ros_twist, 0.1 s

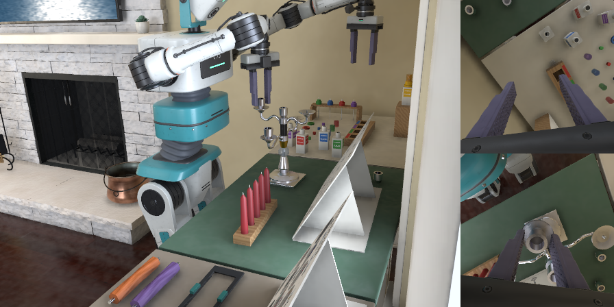R 250 119 1066, 0 0 -100, 57 82 0, 41. L 520 480 1159, 0 0 -100, -92 39 0, 70. Base. Camera 857 -1291 1426, -44 83 -34, 89 45 -5

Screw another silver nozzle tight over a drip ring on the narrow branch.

right_twist: {linear: {x: 0.002, y: 0.000, z: -0.004}, angular: {x: 0.01, y: 0.00, z: 2.12}}
right_gripper: {position: 0.041}
left_twist: {linear: {x: 0.000, y: 0.000, z: 0.000}, angular: {x: 0.00, y: 0.00, z: 0.00}}
left_gripper: {position: 0.070}
cmd_vel: {linear: {x: 0.000, y: 0.000}, angular: {z: 0.00}}
